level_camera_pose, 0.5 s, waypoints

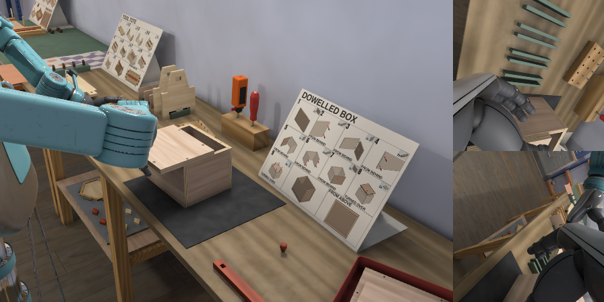R -237 600 1023, 26 94 23, -71 2 71, 96, tips 15 -12 123, 21 102 125, 4 106 125. L -298 546 1250, 99 -4 16, -3 -100 -9, 45, tips 15 -16 124, 21 -77 125, 4 -77 125. Base. Camera 739, 1 48 88, 100 -1 0
R441650506526594523429502571096t500500500i500500500m500500500 L426636562599496516497400491045t500500500i500500500m500500500 B500500500

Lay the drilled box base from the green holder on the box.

R439650510526594523429502571096i500504498 Li499500500m500501500
